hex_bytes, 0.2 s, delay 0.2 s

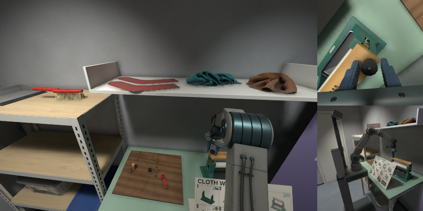R 340 574 544, 1 100 -1, -69 1 72, 37. Base. Camera 808, 0 42 91, 100 0 0

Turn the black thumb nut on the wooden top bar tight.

80280C80080F7EA264A96800800800
